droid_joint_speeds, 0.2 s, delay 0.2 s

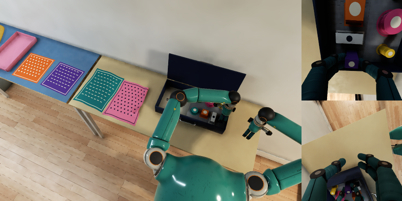R joints 120 89 -75 127 -71 90 92, 403 -238 153, 0 0 -100, -90 44 0, 29, tips 0 -23 146, 12 22 147, -12 23 147. L joints 130 25 -89 76 -74 81 70, 500 -94 93, 1 -1 -100, 99 -11 1, 25, tips 0 21 145, 12 -21 146, -12 -21 146. Torso joints 382. Base. Camera -173 132 1329, 47 17 -87, 27 -96 -4

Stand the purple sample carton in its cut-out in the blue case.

[0.00, 0.00, 0.00, 0.00, 0.00, 0.00, 0.00, 0.77, 0.000, 0.000, 0.000, 0.000, 0.000, 0.000, 0.000, 0.000, 0.000, -0.08, -0.02, -0.05, 0.02, -0.07, -0.08, 0.02, 0.92, 0.000, 0.000, 0.000, 0.000, 0.000, 0.000, 0.000, 0.000, 0.000, 0.000, 0.000, 0.000, 0.00]
